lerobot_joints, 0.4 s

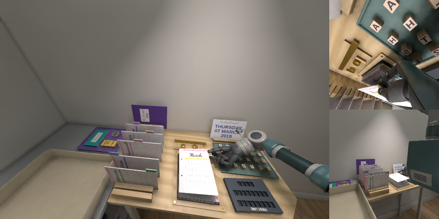R joints 58 69 -73 82 137 -74 94, 497 -238 79, 6 100 0, -16 1 -99, 0, tips 15 40 125, 24 52 126, 7 54 125, -10 43 56, -22 42 51. Torso joints 619. Base. Camera 142 -5 581, 84 0 -55, 0 -100 0
{"j1.pos": 57.8, "j2.pos": 69.4, "j3.pos": -73.2, "j4.pos": 82.3, "j5.pos": 136.5, "j6.pos": -74.0, "j7.pos": 94.3, "grip.pos": 0, "thumb_x.pos": 15.0, "thumb_y.pos": 39.9, "thumb_z.pos": 124.8, "index_x.pos": 23.5, "index_y.pos": 51.5, "index_z.pos": 125.7, "middle_x.pos": 7.1, "middle_y.pos": 53.6, "middle_z.pos": 125.3, "ring_x.pos": -10.0, "ring_y.pos": 43.0, "ring_z.pos": 56.1, "little_x.pos": -21.9, "little_y.pos": 41.8, "little_z.pos": 51.0, "t1.pos": 619.1, "forward.pos": 0.0, "left.pos": 0.0, "turn_left.pos": 0.0}

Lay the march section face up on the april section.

{"j1.pos": 57.6, "j2.pos": 69.4, "j3.pos": -73.2, "j4.pos": 81.7, "j5.pos": 136.6, "j6.pos": -74.4, "j7.pos": 93.8, "grip.pos": 0, "thumb_x.pos": 21.2, "thumb_y.pos": 64.0, "thumb_z.pos": 114.8, "index_x.pos": 21.1, "index_y.pos": 42.3, "index_z.pos": 122.1, "middle_x.pos": 5.2, "middle_y.pos": 40.3, "middle_z.pos": 118.5, "ring_x.pos": -10.1, "ring_y.pos": 43.2, "ring_z.pos": 56.0, "little_x.pos": -21.5, "little_y.pos": 41.8, "little_z.pos": 51.0, "t1.pos": 619.1, "forward.pos": 0.0, "left.pos": 0.0, "turn_left.pos": 0.0}
